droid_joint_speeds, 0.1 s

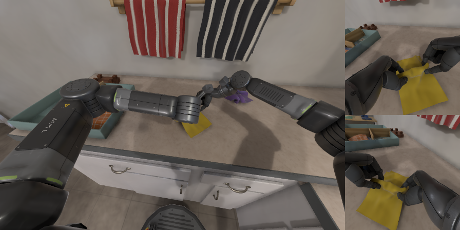R joints 90 34 -87 77 117 -56 -1, 538 -50 47, -35 34 -88, 71 71 -1, 0, tips 17 39 123, 17 55 124, 6 45 63, -10 43 56, -22 42 51. L joints 94 18 -92 113 50 -102 144, 480 7 49, 31 -31 -90, -71 -71 1, 0, tips 18 -40 123, 18 -56 124, 6 -45 63, -10 -43 56, -22 -42 51. Torso joints 301. Base. Head 8 42. Camera 93 11 430, 71 10 -69, 14 -99 -1

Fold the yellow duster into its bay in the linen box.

[0.29, 0.09, -0.09, 0.17, 0.05, 0.05, 0.38, 1.00, 0.000, 0.000, 0.000, 0.000, 0.000, 0.000, 0.000, 0.000, 0.000, 0.000, 0.000, 0.000, 0.000, 0.000, 0.000, 0.29, 0.12, 0.11, 0.01, 0.28, 0.09, -0.36, 1.00, 0.000, 0.000, 0.000, 0.000, 0.000, 0.000, 0.000, 0.000, 0.000, 0.000, 0.000, 0.000, 0.000, 0.000, 0.000, 0.011, 0.000, 0.000, 0.00, 0.00, 0.00]
